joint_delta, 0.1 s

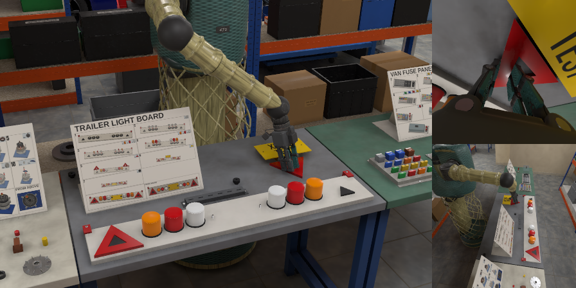R joints 94 14 50 102 -117 -44 -105, 688 84 29, 27 15 -95, -49 87 0, 25. Torso joints 813. Base. Camera 2150 -791 1058, -81 32 -49, 36 93 1

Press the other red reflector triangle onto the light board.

R511498505501519492510488
